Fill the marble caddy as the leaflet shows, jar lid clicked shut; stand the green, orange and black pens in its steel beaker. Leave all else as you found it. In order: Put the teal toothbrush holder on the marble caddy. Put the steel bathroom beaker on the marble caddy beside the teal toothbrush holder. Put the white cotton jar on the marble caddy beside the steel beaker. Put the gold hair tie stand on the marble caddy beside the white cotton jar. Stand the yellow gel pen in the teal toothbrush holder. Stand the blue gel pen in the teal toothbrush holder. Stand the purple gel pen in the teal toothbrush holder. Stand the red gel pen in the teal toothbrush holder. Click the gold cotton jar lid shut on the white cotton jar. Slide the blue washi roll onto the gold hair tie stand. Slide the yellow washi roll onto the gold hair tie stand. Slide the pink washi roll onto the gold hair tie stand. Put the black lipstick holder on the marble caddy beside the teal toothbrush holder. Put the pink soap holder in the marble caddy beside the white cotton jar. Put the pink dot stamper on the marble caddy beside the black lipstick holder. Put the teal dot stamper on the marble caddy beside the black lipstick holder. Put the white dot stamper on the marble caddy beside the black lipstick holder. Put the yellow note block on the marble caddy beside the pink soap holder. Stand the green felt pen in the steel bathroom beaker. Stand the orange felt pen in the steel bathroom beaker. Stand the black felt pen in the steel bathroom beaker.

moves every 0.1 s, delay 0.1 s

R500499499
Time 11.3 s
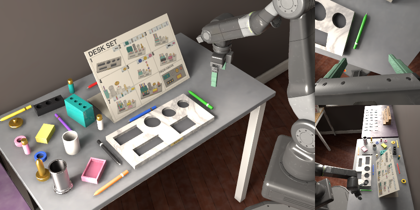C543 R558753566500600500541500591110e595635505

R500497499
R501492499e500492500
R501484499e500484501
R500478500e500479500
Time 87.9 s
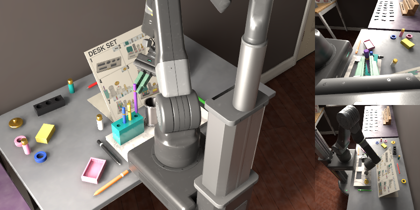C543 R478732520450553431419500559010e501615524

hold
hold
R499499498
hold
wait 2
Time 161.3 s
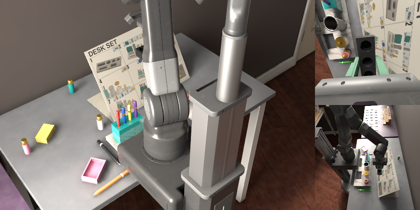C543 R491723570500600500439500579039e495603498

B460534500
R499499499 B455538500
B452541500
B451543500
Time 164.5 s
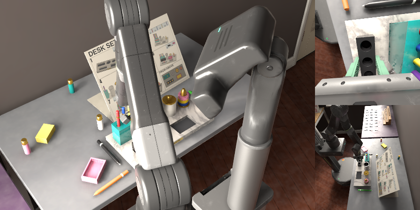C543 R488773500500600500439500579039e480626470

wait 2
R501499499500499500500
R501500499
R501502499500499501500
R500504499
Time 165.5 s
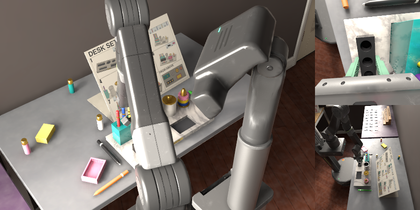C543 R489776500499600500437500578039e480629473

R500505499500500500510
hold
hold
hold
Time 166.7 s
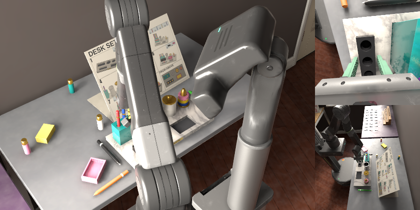C543 R488775500499600500438500578049e480627472

R493465495500494500500
R483464490500492500500
R473468484500489500526
R462477477500485500500
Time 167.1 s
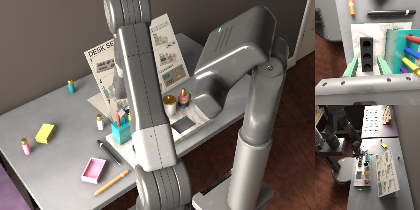C543 R483761497499600500430500572049e479617457

R454487472500482500500
R449495470500481500500
R447501469500481500500
R448507469500482500500
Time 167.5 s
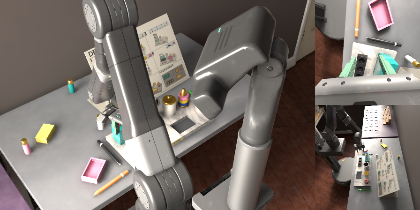C543 R463756486500600500414500550075e468614445

R452511471500483501500
R461515477499487501500
R472518483499491501500
R484517490500495501500
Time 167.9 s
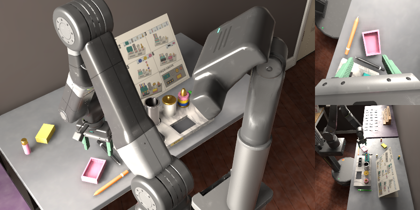C543 R444761475501600500405500530075e454618442

R493513495500497501500
R499507498
R501502500500500500500
hold
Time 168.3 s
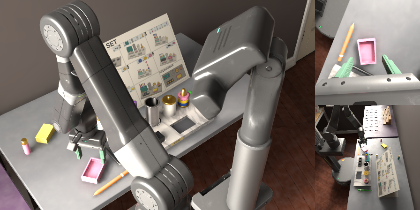C543 R441766473500600500403500526075e451620443

hold
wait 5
R501507500
R501515500
R501522500
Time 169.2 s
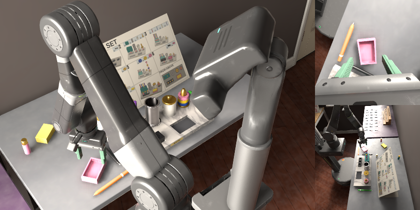C543 R441769473500600500403500526075e448623445

R501525500
R500521500
R500514499500500501460
R501508499500500501460
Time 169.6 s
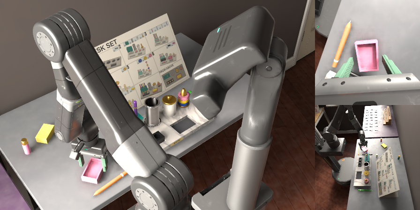C543 R441778473500600500403500526075e442630451

R501504499500500500460
R500501500
R500500500500500500460
R501499500500500500490
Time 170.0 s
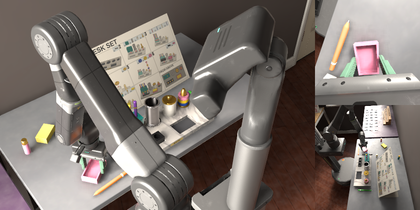C543 R441780473500600500403500526057e442631451

R501499500500500500490
R501499499500500500490
hold
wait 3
R501492500
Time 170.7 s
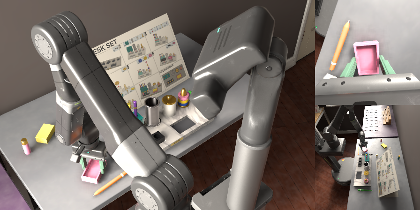C543 R441780473500600500403500526057e442631451

R502483500
R506471499500502500500
R513461500500504500500
R529462501500506500500
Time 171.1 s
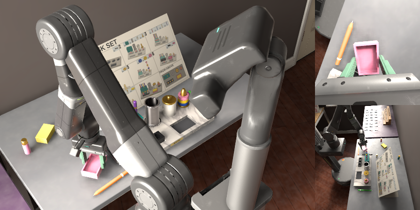C543 R444768473500600500404500529057e451622445

R545470502500508500500
R556483503500510500500
R561494505500510500500
R562501512500511499500
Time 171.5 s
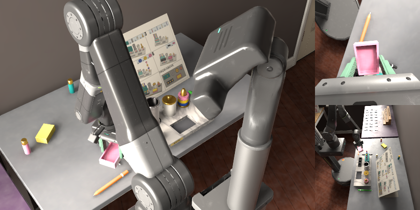C543 R466760475499600500409499542057e468614446

R560503519500512499500
R557503527500512499500
R553503535501512499500
R548503542501512499500
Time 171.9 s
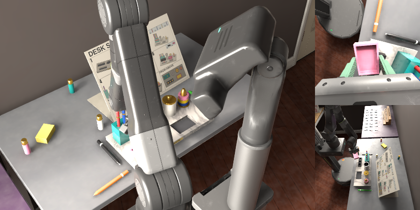C543 R491762486499600500418499557057e483615456

R544503546500511499500
R540503550500511499500
R538504551501511500500
R536507551501510500500
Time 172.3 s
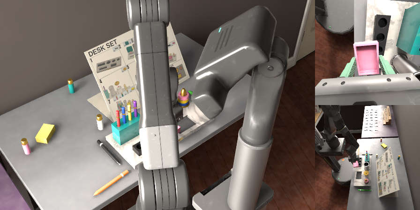C543 R508763507499600500429500570057e496622468

R534510548500508499500
R527514540500506499500
R520517529501505500500
R512515517501503500500
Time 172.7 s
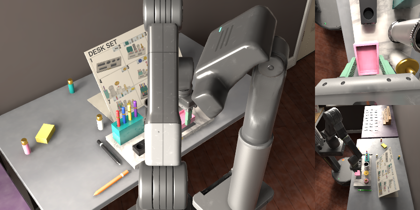C543 R521769524499600499437500577057e503632479

R505512507501502499500
R501506501
R500501499500500500500
R500499499
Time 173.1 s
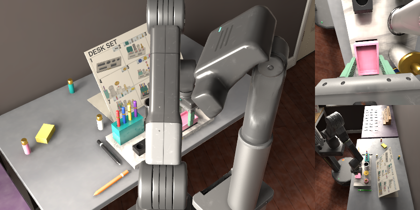C543 R522773526500600500438500578057e504635482

hold
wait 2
R499498498
hold
hold
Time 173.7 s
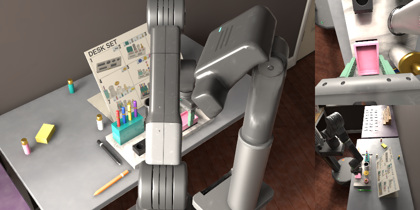C543 R522773526500600500438500578057e504635482

hold
R499499499
hold
R499501500
R500503500
R500504499
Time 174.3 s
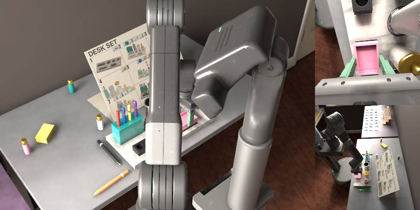C543 R522774527500600500438500578057e504636483

R500504498
R500504498
R500504499
R500504499
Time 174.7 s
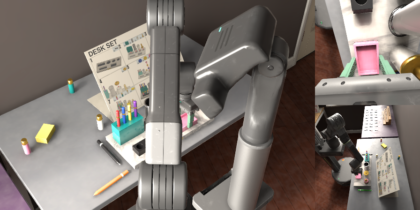C543 R522776526500600500438500578057e504637484

R500504499500499500510
hold
hold
hold
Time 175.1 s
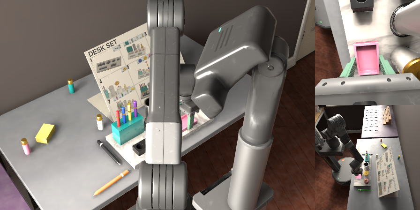C543 R522778527500600500437500578057e504638485

hold
hold
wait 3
R500492498
R498484497
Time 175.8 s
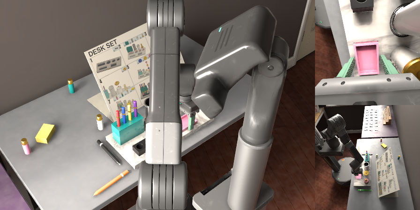C543 R522777527500600499437500578067e504637484

R490477488500501500500
R481474477500502500500
R471477465500502500500
R464482457500502500500
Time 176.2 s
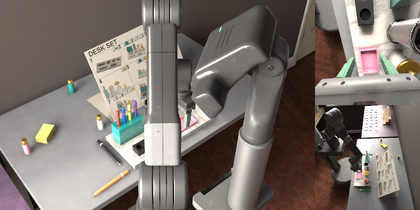C543 R514767518500600500439500579067e499627474

R460487453500503500500
R459490451500503500473
R458493451500503500500
R456494453500503500500
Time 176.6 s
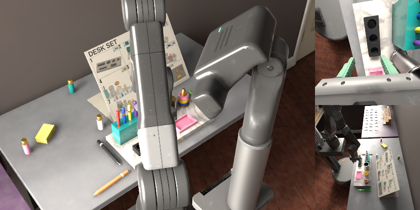C543 R496762497500600500442500582054e487618462

R453494458499504501500
R449494463499504501500
R445494470500504500500
R441494476500504500500
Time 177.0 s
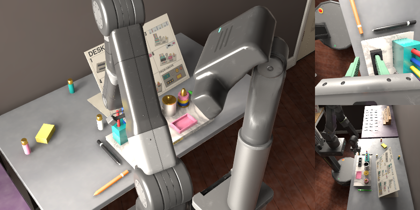C543 R474760481501600500447500585040e473614450

R438494484499504501500
R437495492499504501500
R436495500500504501500
R436495505500504501500
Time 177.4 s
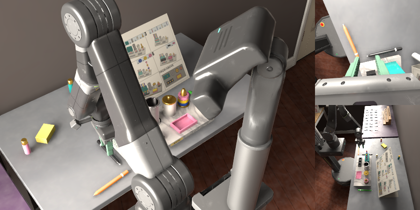C543 R447757477501600500453500588040e460615441

R437495510500504501500
R437496515500504501500
R438496518500503501500
R439496519500503501500
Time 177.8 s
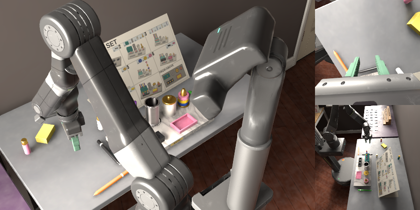C543 R420756483501600500458500591040e449620440

R440497519500503501500
R441499519500503500500
R442501518500503500500
R445503517500503501500
